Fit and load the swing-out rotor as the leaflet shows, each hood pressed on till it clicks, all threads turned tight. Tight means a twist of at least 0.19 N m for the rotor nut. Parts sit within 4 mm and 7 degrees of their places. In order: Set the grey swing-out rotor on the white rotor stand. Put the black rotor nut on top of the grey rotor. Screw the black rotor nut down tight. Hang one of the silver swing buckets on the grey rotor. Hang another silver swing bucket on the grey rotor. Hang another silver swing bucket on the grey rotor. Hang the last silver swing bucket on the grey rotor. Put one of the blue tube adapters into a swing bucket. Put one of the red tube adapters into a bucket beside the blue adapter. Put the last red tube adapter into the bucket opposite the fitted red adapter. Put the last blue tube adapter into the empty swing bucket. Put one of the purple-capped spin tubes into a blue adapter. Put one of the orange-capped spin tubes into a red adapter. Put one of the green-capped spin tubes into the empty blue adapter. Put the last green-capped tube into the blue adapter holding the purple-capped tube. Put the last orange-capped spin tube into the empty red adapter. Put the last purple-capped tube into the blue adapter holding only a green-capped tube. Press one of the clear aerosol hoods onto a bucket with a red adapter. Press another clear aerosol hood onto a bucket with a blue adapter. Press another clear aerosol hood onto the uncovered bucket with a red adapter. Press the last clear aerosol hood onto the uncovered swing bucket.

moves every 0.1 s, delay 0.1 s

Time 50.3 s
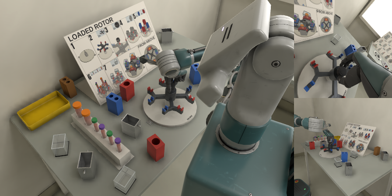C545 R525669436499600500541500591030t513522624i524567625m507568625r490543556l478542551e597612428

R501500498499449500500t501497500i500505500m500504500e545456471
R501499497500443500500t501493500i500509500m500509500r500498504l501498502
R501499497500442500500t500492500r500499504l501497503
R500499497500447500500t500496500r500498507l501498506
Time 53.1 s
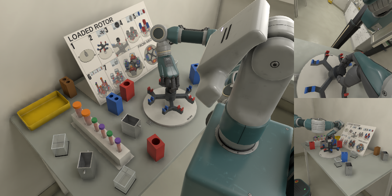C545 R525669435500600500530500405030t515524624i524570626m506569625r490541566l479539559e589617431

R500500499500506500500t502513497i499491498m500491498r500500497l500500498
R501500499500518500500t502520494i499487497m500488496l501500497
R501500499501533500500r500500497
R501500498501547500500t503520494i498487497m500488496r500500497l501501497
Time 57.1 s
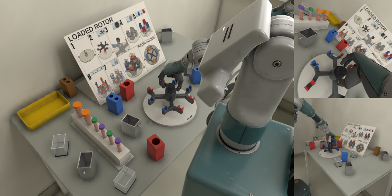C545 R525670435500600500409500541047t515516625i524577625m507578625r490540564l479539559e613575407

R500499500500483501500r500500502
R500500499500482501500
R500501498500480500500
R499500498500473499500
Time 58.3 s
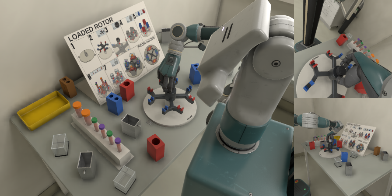C545 R525669436499600500465499406037t515521625i524573625m507573625r490540566l478539560e604607424

R501500499501452499500t500505500i500495500m500495500
R501500500501466499500t500505500i500495500m500495500
R501500499501493499500t500501500i500499500m500494500
R501500499501520499500t500508498i499496499m500496499r500500499l500500499
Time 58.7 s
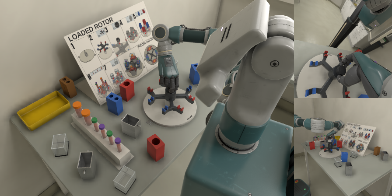C545 R524670435499600499524500403029t515525625i524569626m507568626r490540566l478539560e591616431

R501500499501541500500t501516496i499492498m499493497r500500497l501500497
R501500499501553500500t502523493i499489497m499490495
R501500499500559500500t503522493r500500497
R500500498500561500500t503523493i498488497m500489496r500500497l501500498e540468473
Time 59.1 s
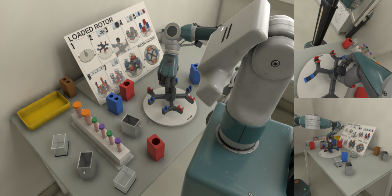C545 R525670436500600500464500407026t514526624i524568625m506567625r490540563l479539557e600610427

R500500498501561500500i498489497l501500498
R500500498501559501500r500500497l500500498
R500500498500552501500t504523493r500500497l500500498
R500500498500544500500
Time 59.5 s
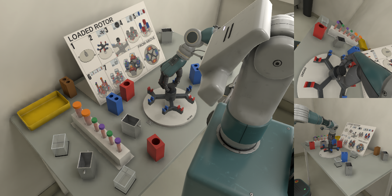C545 R525670436500600500406500466026t514526624i524567625m507567625r490540560l479539555e615596415

R500500499501539500500r500501497l500501498
R499500498501532500500
R499500498500523501500
R499500499500518500500t504523493r499501499l500501499
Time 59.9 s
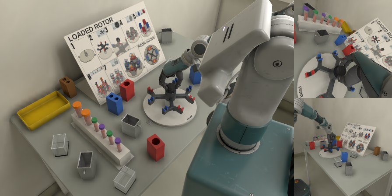C545 R525670436501600500401501517026t514526624i524567625m507567625r490541557l479540552e616581408

R499500498501517500500e483474499
R498500497500517500500t504520494i498490498m499491497r500501499l500501499
R498500497500518501500t503518495i498492498m499492497r500501499l500501499
R499500498500520500500t504520495i498491498m500491497r500502499
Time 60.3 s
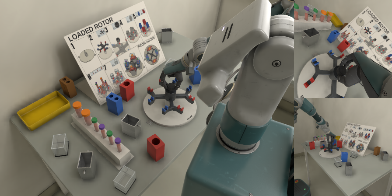C545 R525670436501600500409501541026t514526624i524567625m506567625r490542556l478541551e610571407

R499500498500528500500t505523493i499490497
R499500498500537500500i499489497m500490496
R499500499501543500500
R498500499501549500500e480529528
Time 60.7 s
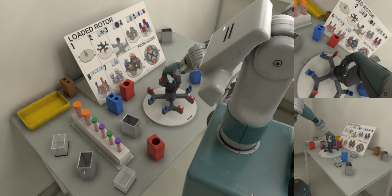C545 R525670436500600500435500576026t515526624i524567625m506567625r490543556l478542551e616583409

R498500499501554500500e466528536
R497499500501556500500e461543538
R497499500500554500500t503519495i499491498m500492497
R498499500500547500500t502507498i500497499m500497499
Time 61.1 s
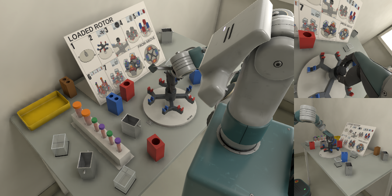C545 R525670435499600500506500600026t514526624i524567625m506567625r490543556l478542551e605596422

R499499500500536499500t501500500i500501500m500501500
R499499499500512499500t502499500i500502500
R499499499500485499500t503499500i500503500m500502500
R500499498500465499500t502499500i500503500m500502500
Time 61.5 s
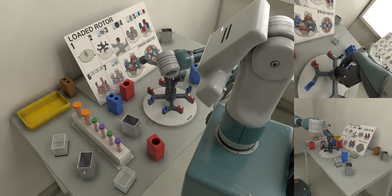C545 R525670436499600500540500592031t513523625i524568625m506568625r490543556l478542551e595616429

R501500498500454499500t502496500i500506500m500505500r500499501l500500501e532431476
R501500498499449499500t501493500i500508500m500508500r500498504l501498503
R501499498499448500500t500493500r500499503l501497504
R501499497499449500500t500496500r500498506l500499503
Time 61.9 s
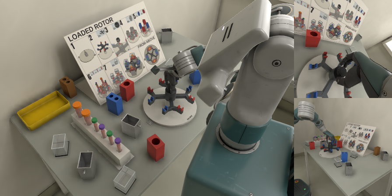C545 R525670436501600500474500597043t516517625i524575625m506575625r490542558l478541553e606592420

R500499498499451500500t499500500r500499504l500499502
R500500499499453500500t500501500r500500504l500500502
R500499500499458501500r500501503e470451488
R500499500500464502500r500500502l501500502
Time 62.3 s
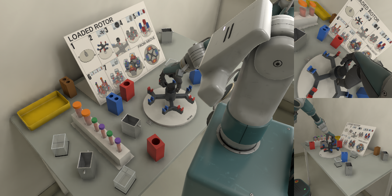C545 R525670435501600500418501557046t515516625i524577625m506577625r490541563l478539556e609572409

R498498501500467502500r500500502e438455500
R498499500500467501500r500499501l500500502
R498500498499458500500r500499501l500500502e446486510
R499500498499447500500
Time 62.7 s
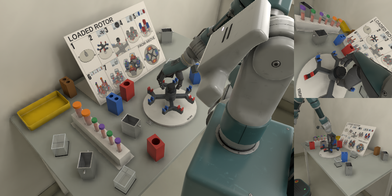C545 R525670436500600501400500509046t515516625i524577625m506577625r490541565l478539558e586553408

R501500498499442500500
R500500498499441500500e476518521
R500499498499441500500e488524522
R501499498499441500500t500503500i500498500m500498500
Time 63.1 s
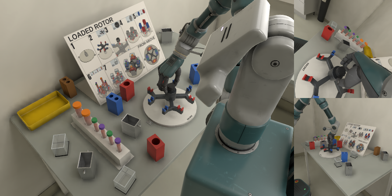C545 R524670436500600500428500431046t515516625i524577625m506577625r490540566l479539559e570555415

R501499499500441500500t500506500i500495500m500495500
R500500498500442500500e481519515
R500499498499451500500t500505500i500495500m500495500
R502499499500463500500t500505500i500495500m500495500e489511507
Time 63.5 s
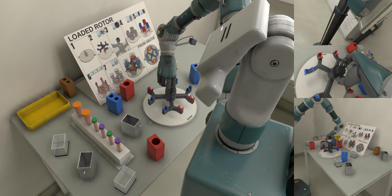C545 R524670435499600500504500400037t515521625i524573625m506573625r490540566l479539559e562563422

R501499499500479499500i500495500m500495500
Rt500505500i499500500m500495500
R500500499500499500500t500505500m500495500
Rt500500499i500501500m500498500
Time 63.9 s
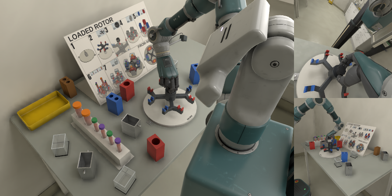C545 R525670436500600500530500405029t515525625i524571626m506567626r490540566l479539559e559565423

R501500499500502500500t500507498i500494499m500497498
R501499498501513500500t501514496i499490498m500494497r500500497l500500497
R500499499501526500500i499492499l501500497
R501499499500541500500t502515496m500493497r500500497
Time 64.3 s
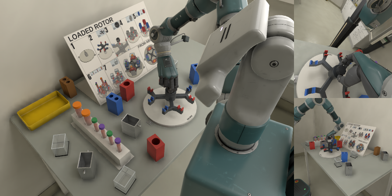C545 R525670436500600500518500402027t515526624i524569625m506566625r490540564l478539558e560565423

R501499498500552500500t502516496i499493498m500493498r500500497l501501498
R500499498501558501500i499492498l501501498
R500499497501559500500t503518495i499492498m500492498r500500497l500500498e533487485
R500499497500560500500t504521494i499491498m499492497r500500497l500500498
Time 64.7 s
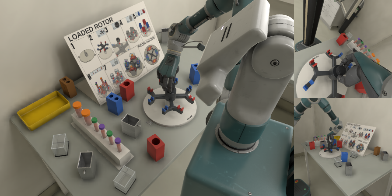C545 R525670436500600500445500416026t514526624i524568625m506565625r490540561l479540555e574563421

R500499497500560500500t504522493m499492497l500500498
R500499497501559501500t505523493r500501497l500501498
R499499497501559500500l500501498
R499499497501559500500
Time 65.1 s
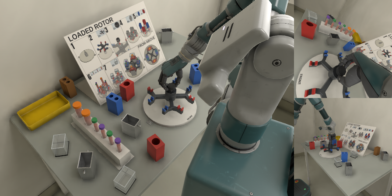C545 R525670436500600500401500488026t513525624i524567625m506564625r490540558l479541552e586557412

R499499497501557500500
R499499496500556500500t506523493r499501499l500501499e532522500
R498499497500556500500e519527510
R497499497501555500500
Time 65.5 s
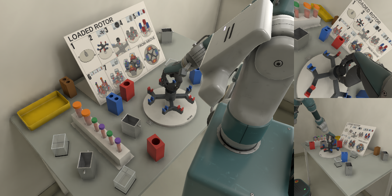C545 R526670436500600499425501566025t513526624i524568625m505565625r490541556l478542551e599561408

R496499498501554500500t507522494r500502499e495539530
R496499498501550500500t507523493e488544534
R496499499501542500500
R495499499501536500500
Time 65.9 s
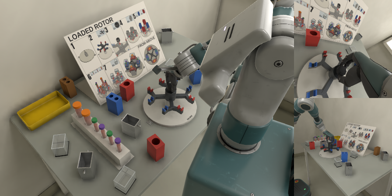C545 R526670435500600500491500600025t513526624i524568625m505565625r490543555l478542551e599576419

R495498499501533500500t506516496i499494498m500494498e492568524
R496498500501527500500t502504499i500498499m500498499e490555516
R497499501500520500500t500499500i500501500m500500499e488520509
R496499500500516500500t501498500m500501500
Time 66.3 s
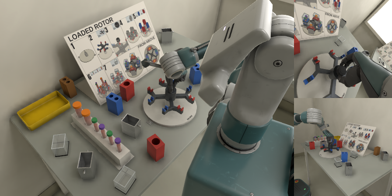C545 R526670435500600500535500594027t512525624i524568625m505566625r490543555l478542551e595600428

R496498500501512500500t501498500i500502500m500502500e479473503
R497499500501499500500t502498500i500503500m500502500e498493499
R498499500500485500500t501494500i500506500m500506500r500499502l500499501e517507495
R499499498500476500500t502493500i500507500m501509499r500498504l500498504e517489490
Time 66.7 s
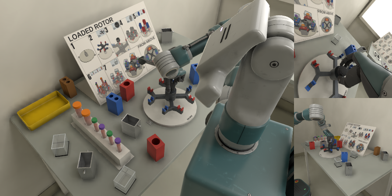C545 R525670436500600500538500593035t513522624i524572625m505571625r490543556l478542551e592595429

R499499498500471500500i500505500m501508500r500498507l501497504e510455483
R500499498500467500500m501504500r500500505l501498505e509442476
R501499498500464500500t501499500r500500503
R501500499500457500500r500500502
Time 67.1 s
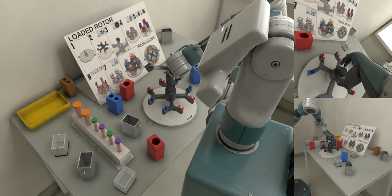C545 R524670435500600500498500600046t514517624i524577625m506578625r490541562l479539556e595581423

R501500499499449500500m500499500r500500502l500500502e513457467
R501499499499445500500r500500502
R501499498500444500500r500500502l500500502
R500500499500443501500
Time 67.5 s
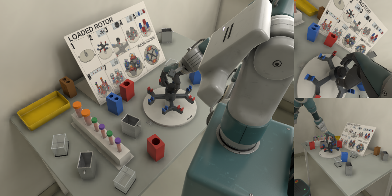C545 R525670436501600500431500572046t515516624i524577625m506577625r490541564l478539558e599564411

R499500500499441501500r500499501
R499500500499440500500r500499501l501500501e471494511
R499500499499440500500
R500500498499441499500
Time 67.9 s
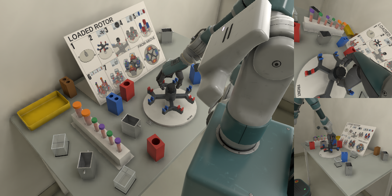C545 R525670436500600501400500494046t515516624i524577625m506577625r490540566l479539559e591557409

R500500498499441500500t500501500i500499500m500499500
R500500498499441500500t500505500i500495500m500495500
R500500498499441500500
R500500498499441500500i500495500m500495500e468518519
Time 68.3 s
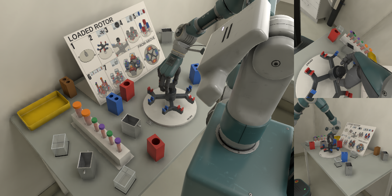C545 R525670436500600500441500419041t515519624i524574625m506574625r490540566l479539560e581563419

R500500498500442499500t500504500i500496500m500495500
R500499498500449499500i500496500
R500499498499461500500t500503500i500496500m500495500
R501500498499485500500t500504500i499500500m500495500
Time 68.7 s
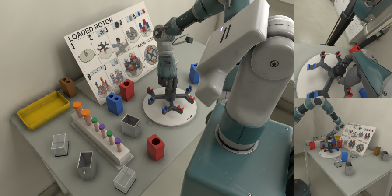C545 R525670436500600500516500401032t515523624i524570625m506569625r490540566l479539560e568568424

R501500499500512500500i500501500
R501499500501535500500t500499500i500501500m500495500
R501499499501550500500t501505499i500495499m500498499e530496494
R501499498500557500500t502513497i499491498m500493497r500500497l500500498
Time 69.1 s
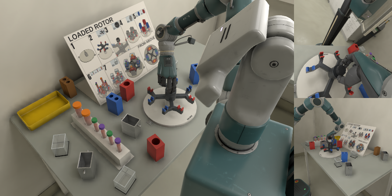C545 R525670436500600500491500400030t514524624i524571625m506566626r490540566l479539560e570569424

R500499498500558500500t503522494i499489497m500490495
R500499498500558500500r500500497l501500497e527484481
R500499498501559500500t504522494i499491498r500500497l501501497
R500499497501559500500r500500497
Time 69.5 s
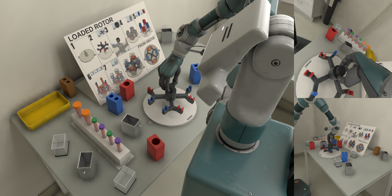C545 R525670436500600500420500440026t513525624i524567625m507565625r490540563l479539557e582563418

R500499497501558501500t505522494m499491497r500500497l500500498
R500499497500558501500r500500497l500500498
R500499497500559501500
R499499497500559500500t506522494r500501497l500501498
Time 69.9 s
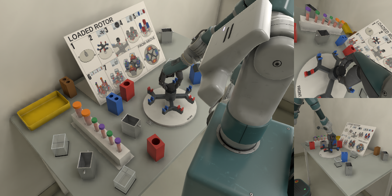C545 R525670436500600500402500520026t513525624i524567625m506564625r490540559l479539554e592557409

R499499496500558500500
R498499496500550500500e510523513
R498499497501540500500t510522494r499501499l500501499e500521517
R498499497501525499500t513522494
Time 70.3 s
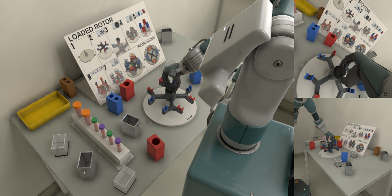C545 R525670436500600500444500583025t508526624i524566625m506565625r490541557l479540552e600564410

R498499497500511500500t516522494m499490496l500501499
Rt517522494r500501499
hold
Rt518523493i498492498m500489495r500502499
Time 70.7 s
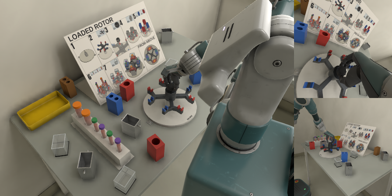C545 R526670436500600500457500590024t507526623i524566625m506565625r490542556l478542551e599568413

R497499497500505500500t519533487i497486496m500484493r500501500
R497499497500511500500t519537484i497484495m500483492
R497499498500518500500t519539483i497481494m499480491
R497499498500523500500
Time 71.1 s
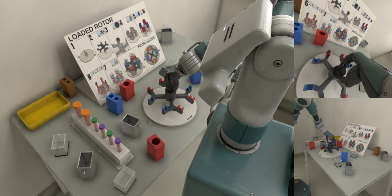C545 R526670436500600500466500594023t508527623i524566625m507564625r490543556l478542551e599569414

R497499498500523500500t520539483
R497499498500520500500
R497499498500513500500t523539482
R497499498
